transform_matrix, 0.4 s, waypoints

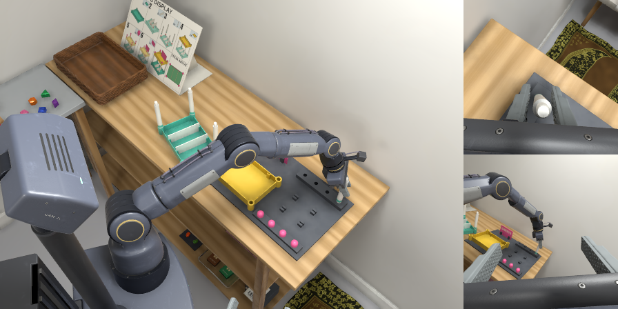R 301 -158 446, 60 80 -7, 74 -52 43, 110. L 742 252 105, 39 -23 -89, -50 -87 0, 28. Base. Camera 174 -429 1327, 16 59 -79, 97 -26 0
right matrix: -0.305 0.743 0.595 0.301 0.306 -0.516 0.800 -0.158 0.902 0.426 -0.070 0.446; gripper: 0.110
left matrix: 0.771 -0.502 0.393 0.742 -0.445 -0.865 -0.231 0.252 0.456 0.003 -0.890 0.105; gripper: 0.028
base: 0.000 0.000 0.000

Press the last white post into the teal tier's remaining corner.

left matrix: 0.770 -0.502 0.394 0.742 -0.445 -0.865 -0.231 0.252 0.457 0.002 -0.889 0.112; gripper: 0.000
